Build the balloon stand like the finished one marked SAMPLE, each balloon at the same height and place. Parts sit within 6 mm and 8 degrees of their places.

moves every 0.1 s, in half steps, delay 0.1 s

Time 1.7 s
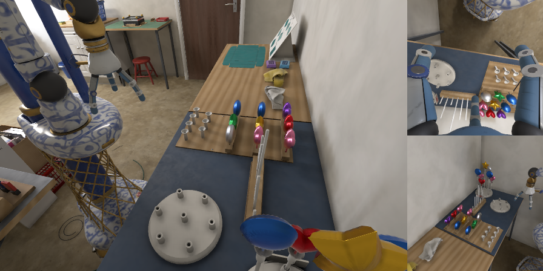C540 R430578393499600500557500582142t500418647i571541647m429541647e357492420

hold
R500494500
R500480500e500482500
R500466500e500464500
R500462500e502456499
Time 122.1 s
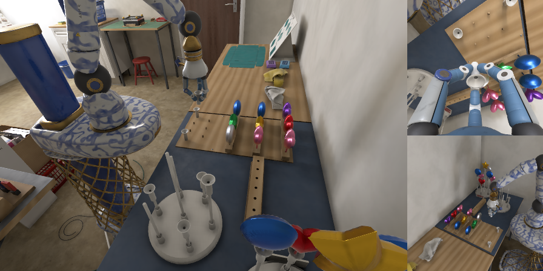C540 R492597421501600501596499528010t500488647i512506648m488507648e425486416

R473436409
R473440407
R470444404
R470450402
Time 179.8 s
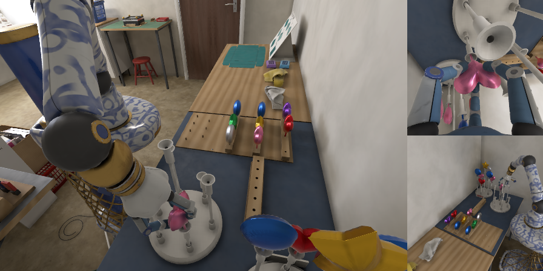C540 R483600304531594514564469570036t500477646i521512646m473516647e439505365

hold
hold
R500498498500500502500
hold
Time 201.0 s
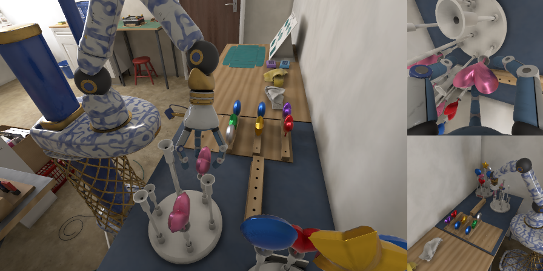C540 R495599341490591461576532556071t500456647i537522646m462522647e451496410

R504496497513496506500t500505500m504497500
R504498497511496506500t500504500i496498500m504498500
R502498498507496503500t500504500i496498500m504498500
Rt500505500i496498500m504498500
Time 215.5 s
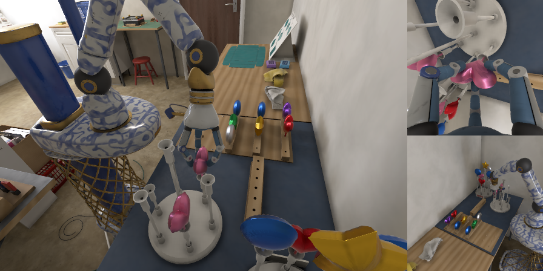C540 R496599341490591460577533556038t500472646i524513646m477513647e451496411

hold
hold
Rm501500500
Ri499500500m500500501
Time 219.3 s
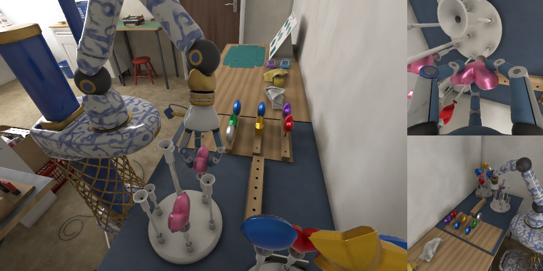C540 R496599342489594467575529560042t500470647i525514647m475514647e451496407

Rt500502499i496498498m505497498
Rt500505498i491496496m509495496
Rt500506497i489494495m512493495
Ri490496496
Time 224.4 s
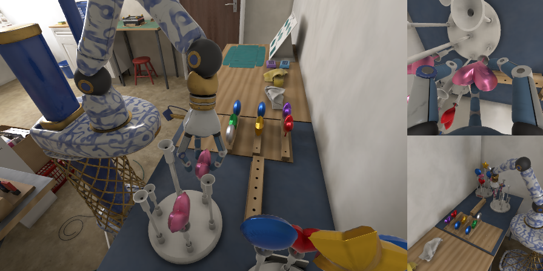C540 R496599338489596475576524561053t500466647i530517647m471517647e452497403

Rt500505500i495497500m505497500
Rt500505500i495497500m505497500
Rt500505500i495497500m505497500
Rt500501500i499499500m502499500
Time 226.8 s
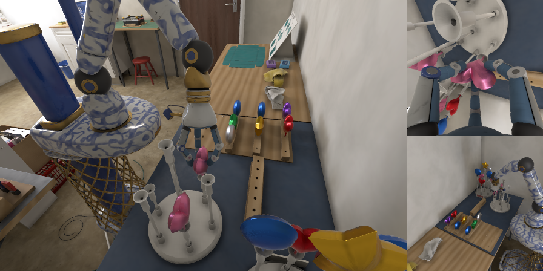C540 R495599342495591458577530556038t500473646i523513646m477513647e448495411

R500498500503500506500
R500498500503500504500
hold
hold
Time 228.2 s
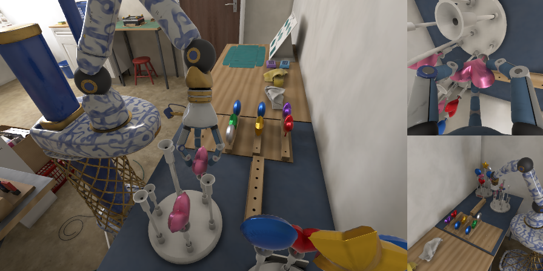C540 R495599342493591460577531556049t500467646i528516647m472516647e449495411

hold
Ri505503500m495503500
hold
hold
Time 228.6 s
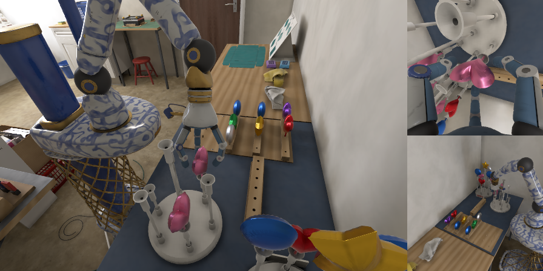C540 R495599342493591460577531556071t500456646i537522647m462522647e449495411

hold
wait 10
R500478500t500499501i501500500
R500458500
R498446500
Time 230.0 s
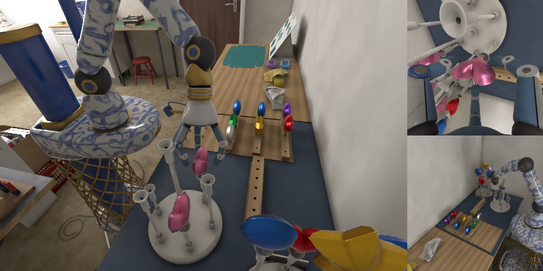C540 R496596342493591460577531556072t500456647i538522647m462522647e448495411

R500444502
R515440514502500500500
R532440529504498497500
R553456547505498495500
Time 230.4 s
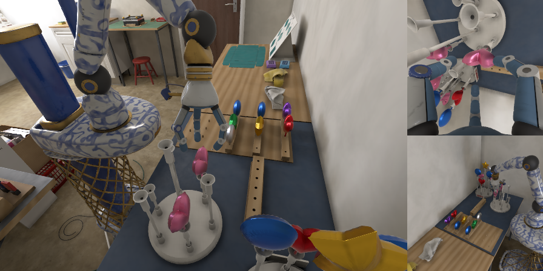C540 R497585343493592460577530556073t500455647i538522647m462522647e442491411

R570478560507496495500
R579500567509496492500
R582516569510494490500
R580526569510494490500
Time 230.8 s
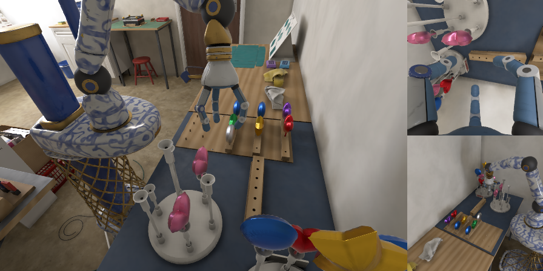C540 R512580356499594465576523560073t500455647i539522647m462522647e444492413

R580530569510494490500e540524519
R577534567510494488500e540526519
R577536565510494488500
R577536565510494488500
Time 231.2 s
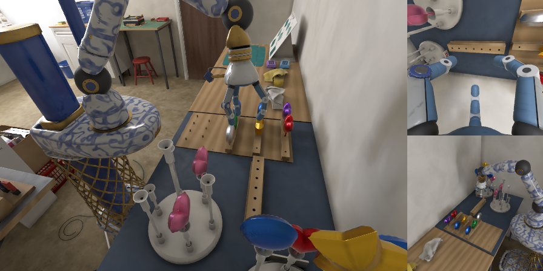C540 R529587371507596472575514564073t500455647i539522647m462522647e452497417

R577538565512492488500
R577538565512492488500
R577538563510494486500
R577538565510494486500
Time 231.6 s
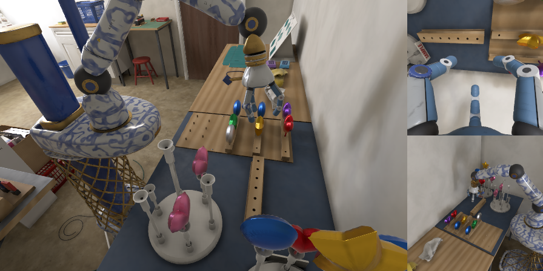C540 R543594384514597479573504568073t500455647i539522647m462522647e461504418

R577538565510494488500
R577538563510494488500
R579540563508494488500
R579540563508494488500
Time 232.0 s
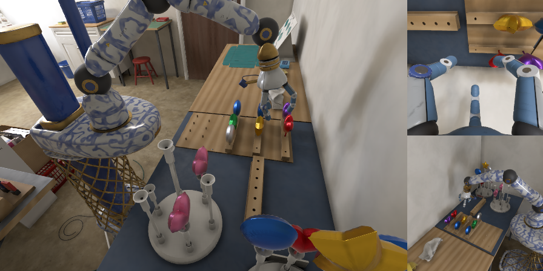C540 R562603399523596487570493571073t500455647i539522647m462522647e470513420

R577538563508494490500
R565532553506496491500
R550526540
R528514521
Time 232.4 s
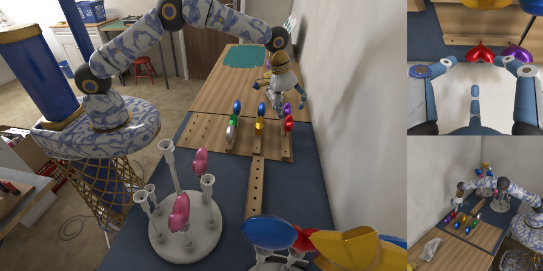C540 R576610412529596492567486573073t500455647i539522647m462522647e479526422

R511504506502500498500
hold
hold
R500518500t500503500i497499500m503498500
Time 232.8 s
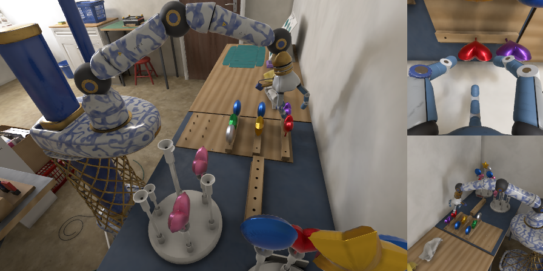C540 R579612414530595493567485573073t500455647i539522647m462522647e481531422

R502536500t500505500i496498500m505497500
R502544500t500506500i496498500
R500544500t500506500i496497500m505497500
R500544500t500506500i496497500m505497500e508520509
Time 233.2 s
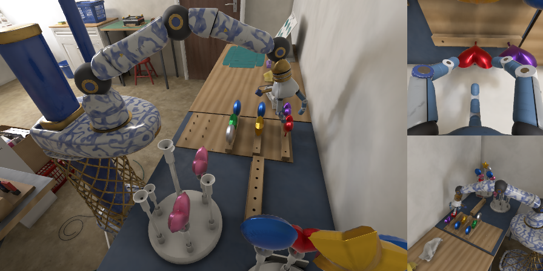C540 R579619414530595493567485573064t500460647i535520647m466520647e482533422

R502546498t500506500i496497500m505497500
R502544500t500506500i495498500m505497500
R500538498t500506500i495498500m505497500
R500522498t500506500i495498500m505497500
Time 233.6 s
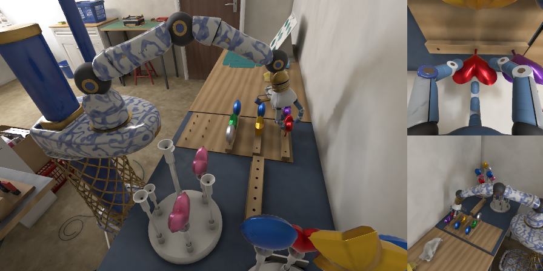C540 R579628414530595493567485573051t500468647i530517647m472516647e484538423

Rt500506500i496497500m505497500
Rt500506500i496497500m505497500
Rt500501499i496497500m501499499
Ri495498500m500499499
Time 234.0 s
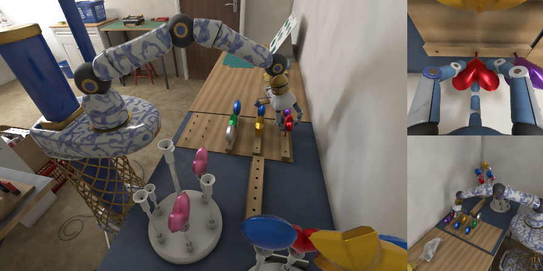C540 R579630413530595493567485573041t500473648i525514647m475515648e485539423

Ri495498500
Ri495498500
Rt500502499i498499499m504498499
Rt500506498i495497497m509496497
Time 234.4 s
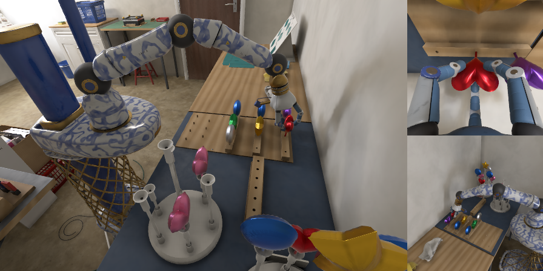C540 R579630413530595493567485573039t500472647i522513647m474515647e485539423

Rt500509498i492495496m513494496
Rt500508498m511494496
Rt500506498
Ri491498497m510493496
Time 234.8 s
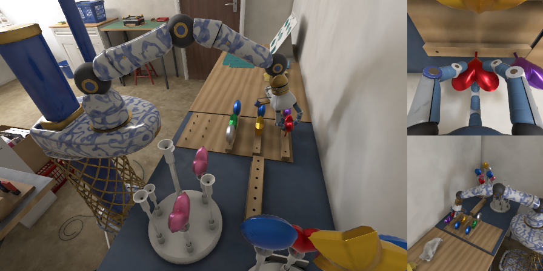C540 R579630413530595493567485573034t500476646i521511646m476515646e485539423

hold
R500498500t500503499i493499498m508494497
R500484500t500502499i495500498m507496497
R500466500t500501500i496500499m506497498
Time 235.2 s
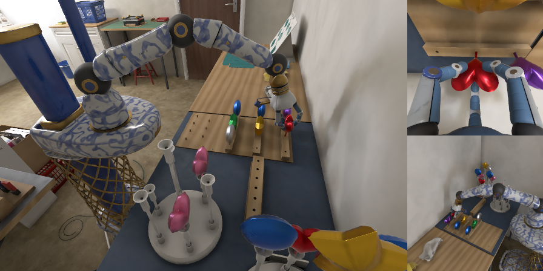C540 R579630413530595493567485573034t500476646i520511646m476514646e485539423

R496450501t500501500i497501499
R492440499m505498498
R477426496t500501500i498501500
R460412495i498501500
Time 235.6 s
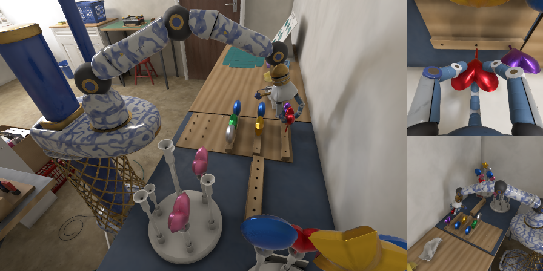C540 R578619413530595493567485573035t500475646i520511646m476514646e483534423

R440410493t500500499m504498499
R427418491
R420428486500502500500i498501499
R414434485t500500501
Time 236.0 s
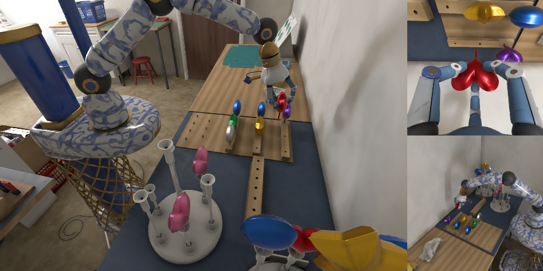C540 R565601412531595493567484573035t500475645i521512646m475514646e471515423

R410440484e419428500
R407444480
R405450479498502502500i498501500
R402452475
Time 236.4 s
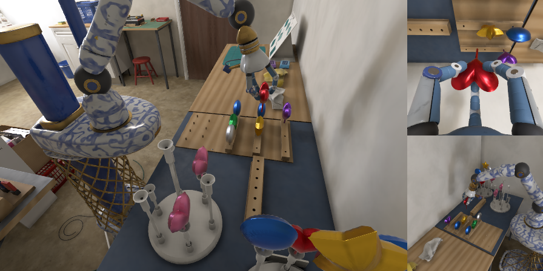C540 R549590408531595493567484572036t500475647i521512646m475514647e454499423

R402456473t500500499
R403460469
R402464465498502502500
R400466463
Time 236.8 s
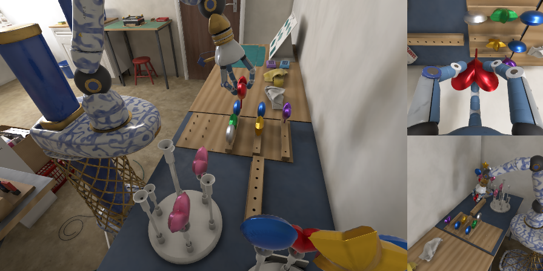C540 R526579402531595492568484572036t500474646i521512646m475514647e434489417

R399470461
R401474457500502502500
R404478452
R403480448498502502500
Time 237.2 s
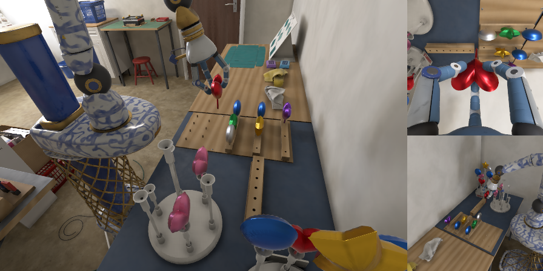C540 R508574395531595491568484571036t500474646i521512646m475514647e413484408

R404484444
R406490442498502502500e406516464
R411496435m505499498e413520469
R414502430498502502500e421522478
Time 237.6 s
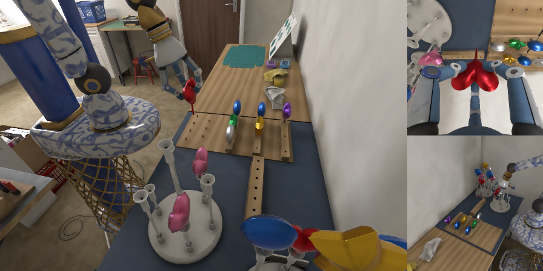C540 R486570382531595491569484571036t500474646i521512646m475514647e391486400

R419508425e432522486
R427516420498502502500m504498499e448522491
R438524414
R447532408498502502500
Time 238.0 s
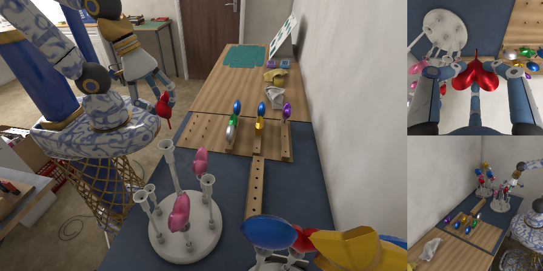C540 R470573366531595491569484570036t500474646i521512646m476515646e376491396

R456538404
R464544403
R474550403
R483552406e538498454
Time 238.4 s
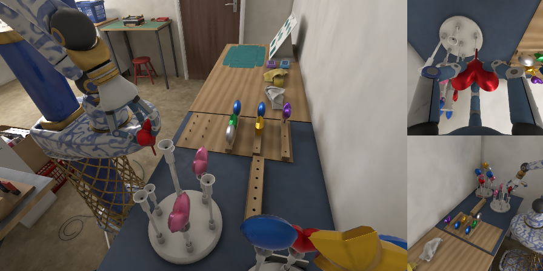C540 R461581347531595491570484570036t500474646i521512646m476515646e376492392

R489546419e532504450
R494536436
R497520462
R499506484
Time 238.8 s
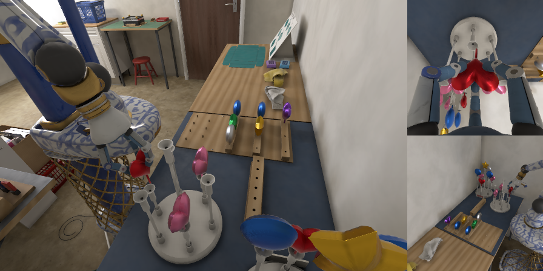C540 R459590332531595491570484570036t500474646i521512646m476514646e381493381

R499500496498502500500
hold
R500500500498502500500m504498499
R501508504492504503500i499501499m503498499
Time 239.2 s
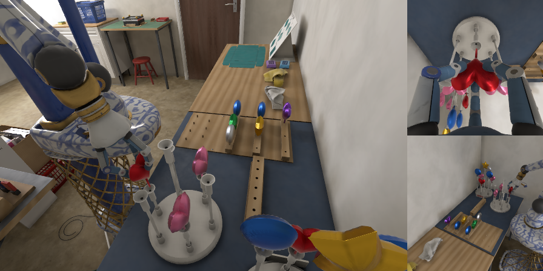C540 R459590331530595490570485570036t500474646i521512646m476515646e382493380

R499516508489506504500t500500501i499501500
R499520508490504502500
R499520504t500499500i499501500m502499499
R500518500i499501500
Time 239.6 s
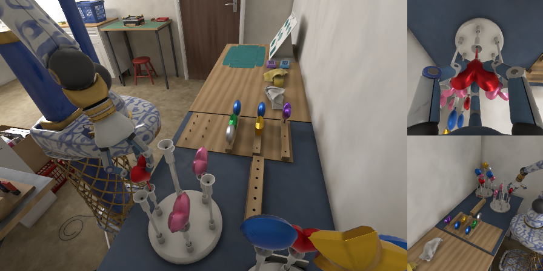C540 R459594332528594483573491568037t500474647i522512646m475514646e386490384

R502518498
R502522500m502499500
R500522500i500501500
R500514500
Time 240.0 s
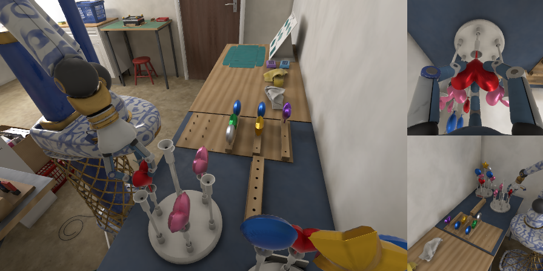C540 R459598332529594483572490568038t500473646i522513646m475514646e388491382

R500506500t500501500i500500499
hold
Ri499499500
hold
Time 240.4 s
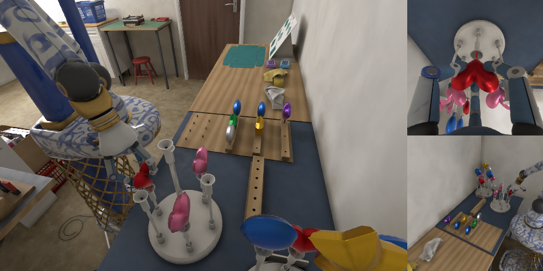C540 R459599332529594483572491568038t500473646i522513646m475515647e389491381

R500502500498500500500
R502502498496500501500i499500500
hold
R500502500
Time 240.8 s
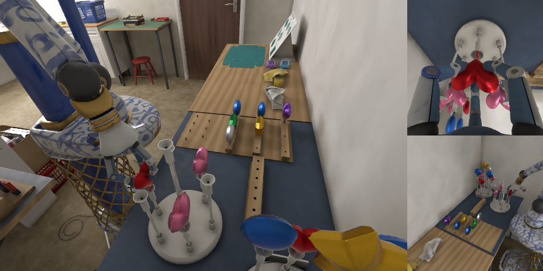C540 R459600332528594481572492568038t500473646i522512646m475515647e390490382

hold
hold
Ri499501500
hold
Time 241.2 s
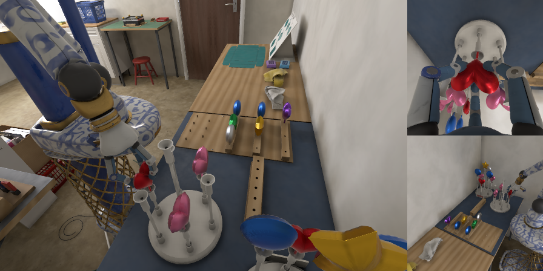C540 R459600332528594481572492568038t500473646i522512646m475515647e390490382

R500498500496500501500
R500498502492500501500
hold
hold
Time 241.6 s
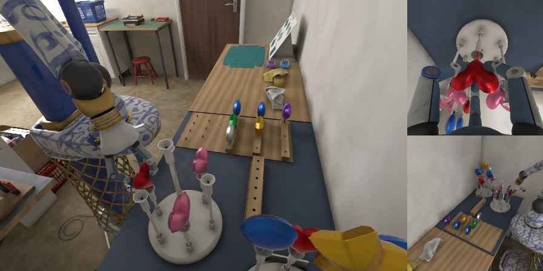C540 R459600332528593478573495569038t500473646i522513646m475515647e392489384

hold
hold
Rm502499499
Rm501499500
Rt500499500i501500500m499500500
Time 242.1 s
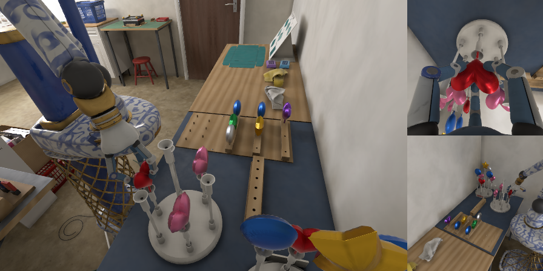C540 R459600332528593478573495569038t500473646i522513646m475515647e392489384

Ri501501500
Rt500498500i502501500m499501500
Rt500497500i502502500m498501500
Rt500496500i503502500m497502500
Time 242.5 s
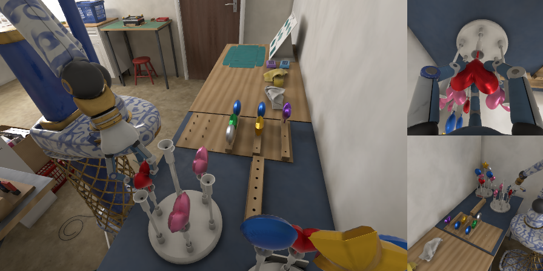C540 R459600332528593478573495569041t500472646i523513646m473515647e392489384

Rt500491500i509505500m493504500
Rt500486500i514507500m489507499
Ri512507500m491505499
hold
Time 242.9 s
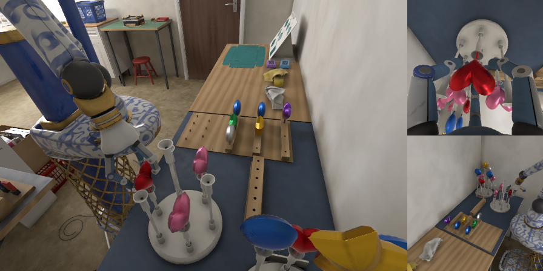C540 R459600332528593478573495569062t500460646i533519647m465520647e392489384

Ri503502500m498501500
hold
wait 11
R503498495504498501500t500503500i497498500m503498500
R504496491511496502500t500505500i496497500m504498500
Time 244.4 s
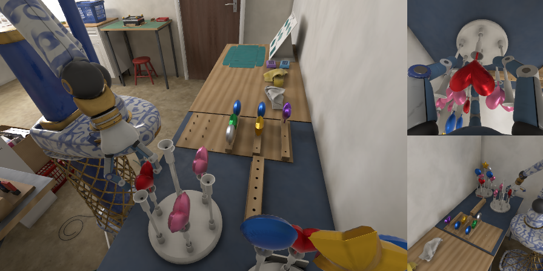C540 R459600332528593478573495569072t500456646i538522647m462522646e392489384

R504498489513494502500i496497500m504498500
R504498489510494500500t500504500i496497500m504498500
R503498493506496501500t500504500i495498500m504498500
R502498498t500504500i495498500m504497500
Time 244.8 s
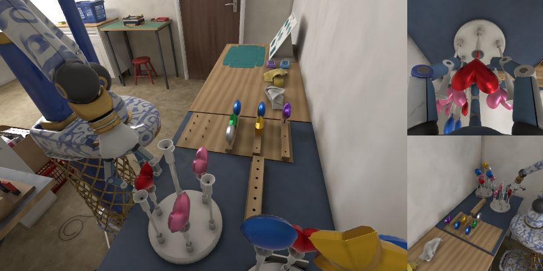C540 R460599330528595486570490571062t500461646i534519647m466520647e388493377

Rt500504500i495498500m504497500
Rt500504500i496497500m504497500
Rt500504500i496497500m504498500
Rt500504500i496497500m504498500
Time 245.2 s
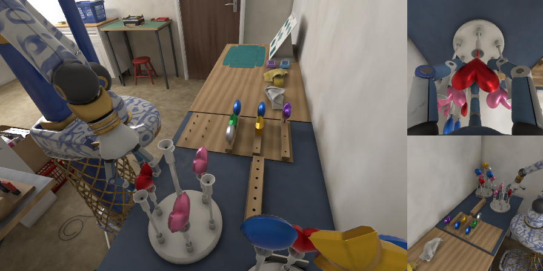C540 R460599330527595487570490571051t500466646i528517647m470517646e388493376

Rt500504500i495498500m504498500
Rt500504500i495498500m504498500
Rt500504500i495498500m504498500
Rt500504500i498499500m501500500
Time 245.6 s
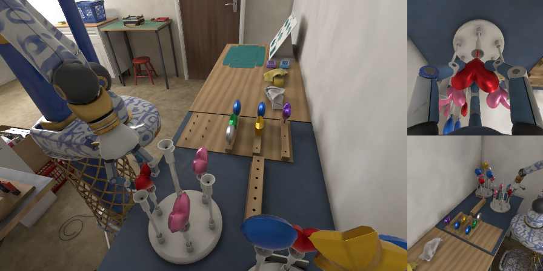C540 R460599330527595487570490571041t500471646i523514647m474515647e388493376

Rt500501500i497498499m503498499
Rt500503499i493496497m508496497
Rt500506497i490494495m512493495
Ri490495496m511494496
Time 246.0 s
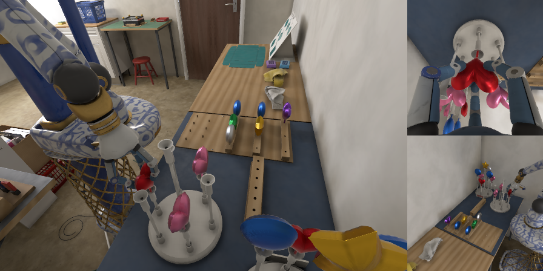C540 R460599330527595487570490571038t500472646i522512647m475514647e388493376

Rt500505498i491497497
Ri491499497
Rt500502499i493501498m509496497
R499502504495502497500t500501500i495502499m506498498
